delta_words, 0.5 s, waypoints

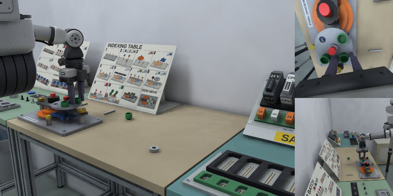R -266 279 1038, 0 100 1, 51 -1 86, 36. Base. Camera 368, 0 26 97, 100 2 0

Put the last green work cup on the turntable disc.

R right 41 up 26 near 12 tipaway 0 open 7 B500500500
